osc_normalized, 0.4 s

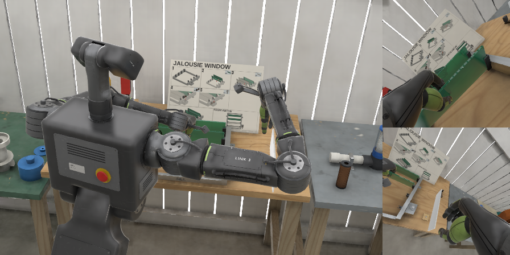R 418 -393 301, 1 1 -100, 100 0 1, 25, tips 15 27 125, 21 67 125, 4 67 126, -12 67 122, -27 70 109. L 597 -50 75, 29 12 -95, -95 -5 -30, 1, tips 15 -39 124, 21 -55 126, 4 -54 125, -13 -49 122, -28 -51 109. Base. Camera -968 -630 1134, 80 29 -52, 36 -93 3

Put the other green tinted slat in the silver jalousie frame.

[-0.004, 0.001, 0.002, 0.000, 0.000, 0.000, 0.47, 0.000, 0.000, 0.000, 0.000, 0.000, 0.000, 0.000, 0.000, 0.000, 0.000, 0.000, 0.000, 0.000, 0.000, 0.000, 0.013, 0.004, -0.051, 0.000, 0.000, 0.000, 1.00, 0.003, 0.120, 0.044, 0.006, -0.097, 0.036, 0.000, -0.013, 0.003, -0.005, -0.031, 0.012, 0.000, -0.007, 0.000, 0.000, 0.000, 0.000]
